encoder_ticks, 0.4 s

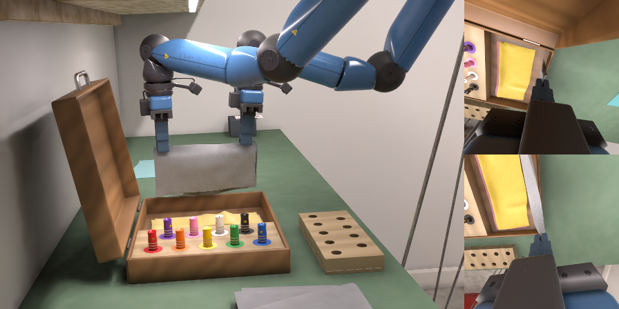R joints -34 25 85 1 -103 -9, 511 79 182, 8 8 -99, 69 -72 0, 3. L joints 0 39 61 0 -100 43, 657 216 181, 0 0 -100, 69 -73 0, 3. Torso joints 801. Base. Camera -195 1216 449, 54 -82 -22, -84 -54 -4
1663,2330,3016,2060,871,1940,3,2048,2490,2744,2047,913,2542,3,801,0,0,2048

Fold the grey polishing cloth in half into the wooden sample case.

1613,2328,2981,2049,913,2063,5,2064,2488,2714,2044,941,2450,4,801,0,0,2048
